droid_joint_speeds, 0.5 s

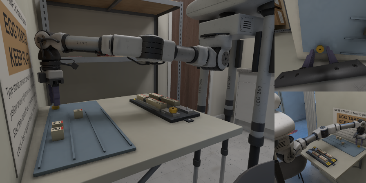R joints -7 96 89 42 86 95 131, 913 -171 40, 0 -1 -100, -24 97 -1, 38. Torso joints 589. Base. Camera 913 515 194, -45 -87 -20, -88 47 -2

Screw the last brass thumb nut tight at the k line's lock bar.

[0.00, -0.03, 0.02, 0.01, 0.02, -0.03, -0.01, 0.65, 0.000, 0.000, 0.000, 0.000]
